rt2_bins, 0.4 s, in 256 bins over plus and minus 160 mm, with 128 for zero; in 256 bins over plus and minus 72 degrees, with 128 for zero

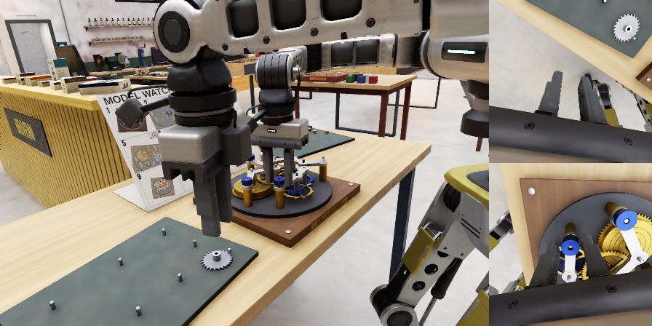R 447 3 97, 0 0 -100, 87 -50 0, 30. L 548 265 167, 0 0 -100, -40 -92 0, 22. Base. Camera 506 600 363, 1 -93 -36, -100 1 -7

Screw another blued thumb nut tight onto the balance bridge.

0 128 128 128 128 128 128 255 128 128 128 128 128 128 204 128 128 128
